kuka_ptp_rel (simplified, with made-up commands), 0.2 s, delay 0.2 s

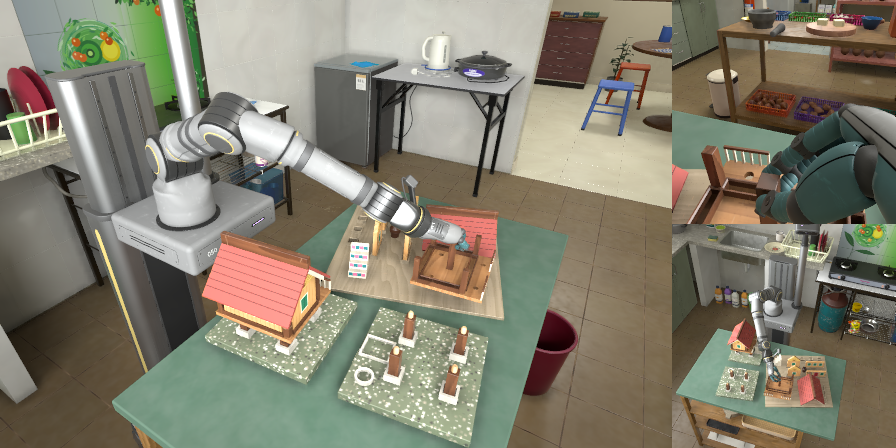R joints 16 57 40 80 34 6 -20, 645 224 129, 3 70 -72, 100 -4 0, 9, tips 11 28 105, 18 49 107, 3 50 107. Torso joints 582. Base. Camera 839 -556 641, -46 72 -52, 84 54 -1

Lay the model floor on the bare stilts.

PTP_REL {A1 -6.59, A2 -3.14, A3 -6.16, A4 1.49, A5 7.89, A6 -6.25, A7 2.99}
GRIP(0.0)
